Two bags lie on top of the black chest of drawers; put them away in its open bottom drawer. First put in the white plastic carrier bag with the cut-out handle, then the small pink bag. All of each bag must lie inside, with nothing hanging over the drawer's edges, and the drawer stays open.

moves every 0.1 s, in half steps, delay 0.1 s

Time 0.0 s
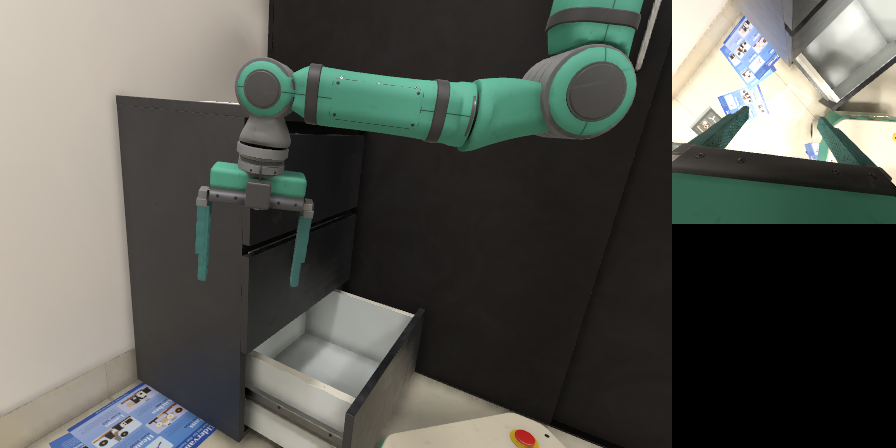C516 R473564381492599506598507517128e575487373

hold
R502484508507498501500
R504458518516496501488
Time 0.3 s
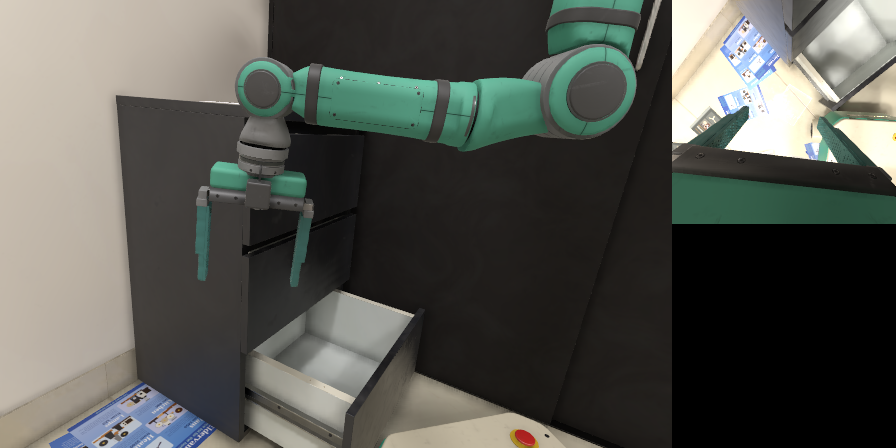C516 R473564381491599507598507518128e575487373

R509432529523494502500
R511414537530492503484
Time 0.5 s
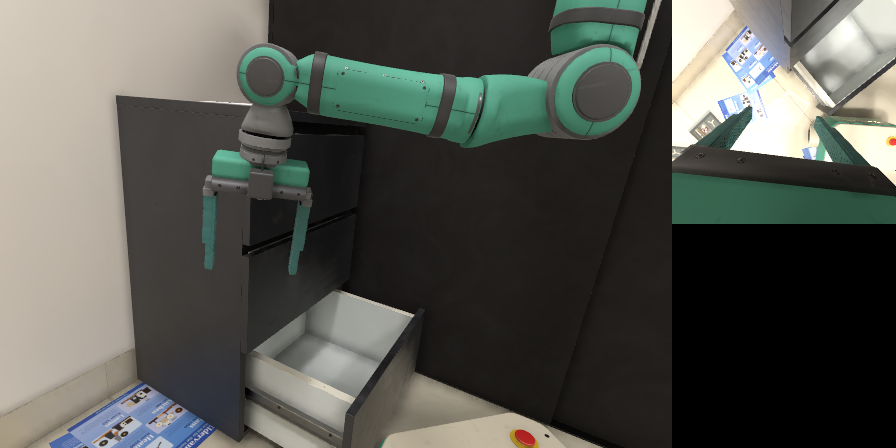C516 R473558383490599514598507520116e577487372

R511404541535490503500
R507398543538490504482
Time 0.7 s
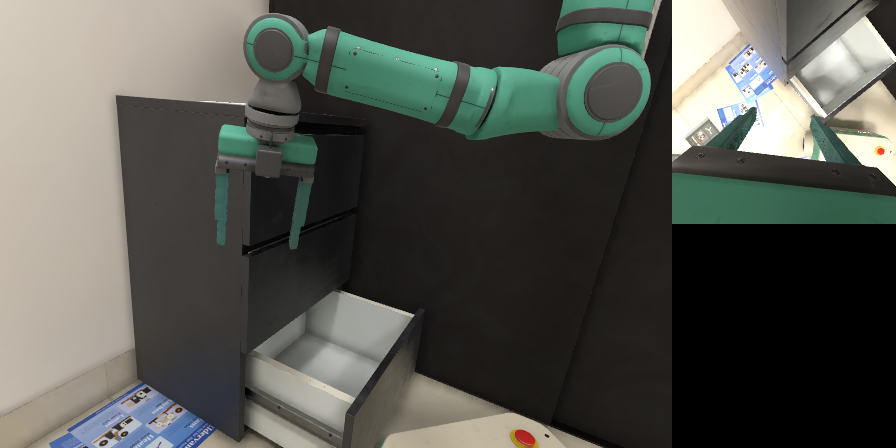C516 R475548388488596525597506524100e579487372

R508396545536492505500
R508396545534492506484
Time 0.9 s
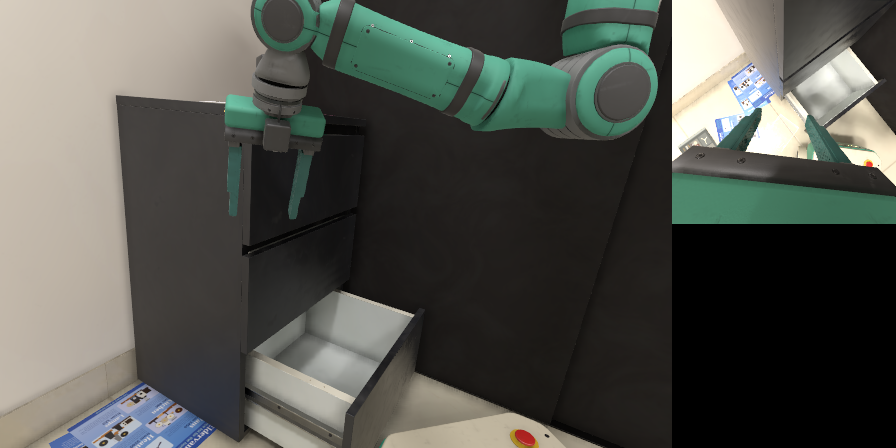C516 R476537392485592537596504528082e581487372

R507396546534492506500
R505394547532492507490
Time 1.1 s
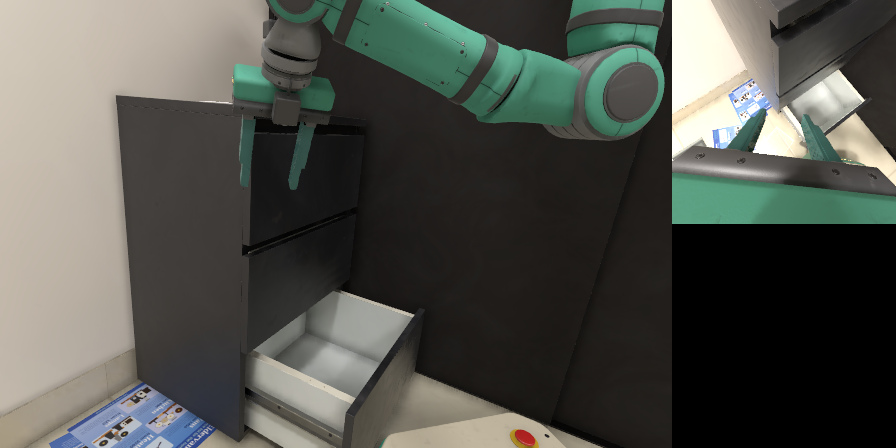C516 R476525397481586547595503532066e583486372

R503396547528490507500
R499398549525490506500
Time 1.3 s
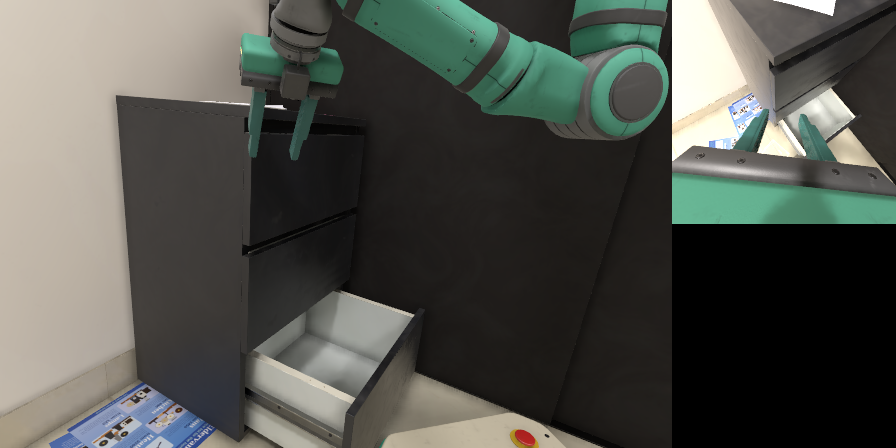C516 R477514402477580556594502535056e584486372

R493402554520492506500
R487406560513492505500
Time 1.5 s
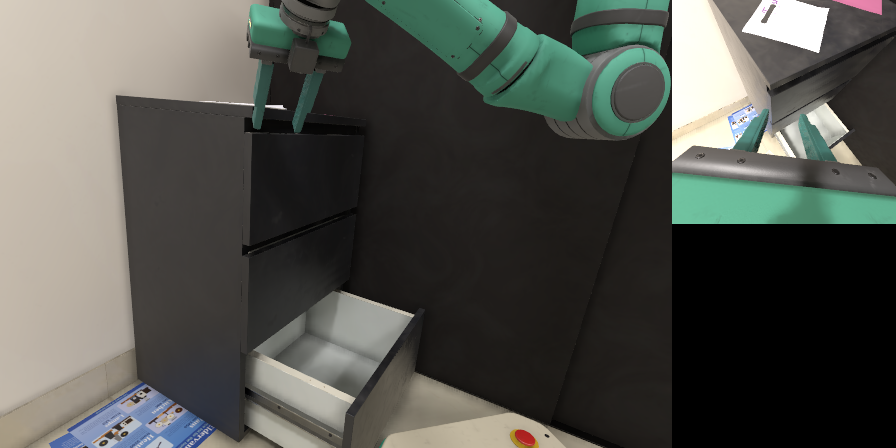C516 R477503408473574561592501539056e585486372

R478418569507490501500
R469432575502490499500
